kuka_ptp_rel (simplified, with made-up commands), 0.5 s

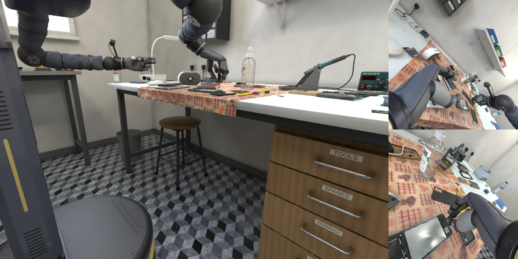R joints 52 20 -73 86 10 -99 105, 596 -132 816, 14 -6 -99, 68 -71 14, 4, tips 16 38 123, 24 59 125, 7 56 125, -10 40 64, -22 39 58. L joints -17 28 6 103 121 -36 -3, 471 230 905, 29 -96 0, -96 -29 0, 35, tips 15 -22 124, 24 -72 125, 6 -72 125, -10 -40 66, -22 -39 59. Torso joints 702. Base. Camera -69 -724 856, 63 72 -29, 75 -66 0

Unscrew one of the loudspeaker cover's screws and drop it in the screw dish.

R: PTP_REL {A1 -0.10, A2 2.72, A3 -0.85, A4 2.83, A5 0.06, A6 4.40, A7 -3.61}
R: GRIP(0.0)
R: SET_thumb({thumb_x -0.3, thumb_y 4.2, thumb_z -2.0})
R: SET_index({index_x -0.9, index_y -4.2, index_z -1.2})
R: SET_middle({middle_x -0.3, middle_y -0.6, middle_z 0.2})
R: SET_ring({ring_x 0.2, ring_y 0.4, ring_z -4.5})
R: SET_little({little_x 0.1, little_y 1.0, little_z -2.6})
L: PTP_REL {A1 0.02, A2 0.01, A3 -0.06, A4 0.03, A5 -0.05, A6 0.07, A7 0.04}
L: GRIP(34.6)
